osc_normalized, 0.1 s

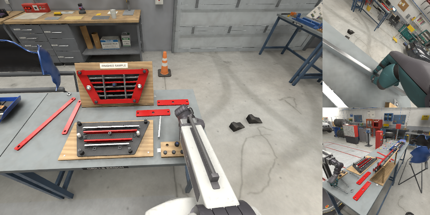R 558 -91 15, 0 -1 -100, -1 -100 1, 0, tips 15 39 121, 17 59 122, 6 35 83, -8 30 74, -17 31 66. Base. Head -3 47. Camera 33 167 803, 68 -4 -73, -5 -100 0

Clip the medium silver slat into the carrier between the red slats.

[0.001, 0.051, 0.102, 0.000, -0.001, 0.042, 1.00, 0.000, 0.014, -0.004, -0.003, -0.006, -0.001, 0.000, 0.000, 0.000, 0.000, 0.000, 0.000, -0.001, -0.004, -0.007, 0.000, 0.000, 0.000, 0.000, 0.000]
